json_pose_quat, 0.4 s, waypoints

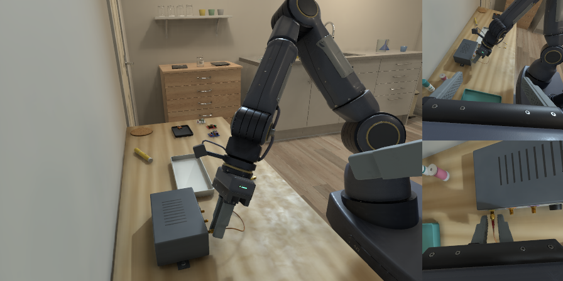R 474 -157 47, 43 24 -87, -4 -96 -28, 17. L 376 112 332, 2 -83 -56, -99 -8 8, 110. Camera 606 258 431, -27 -88 -39, -95 30 -3
{"right": {"position": [0.474, -0.157, 0.047], "rotation": [0.134, -0.966, 0.053, -0.215], "gripper": 0.017}, "left": {"position": [0.376, 0.112, 0.332], "rotation": [0.345, 0.661, -0.584, 0.320], "gripper": 0.110}}

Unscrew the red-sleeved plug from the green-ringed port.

{"right": {"position": [0.474, -0.157, 0.045], "rotation": [0.347, -0.909, 0.098, -0.209]}, "left": {"rotation": [0.344, 0.661, -0.585, 0.320]}}
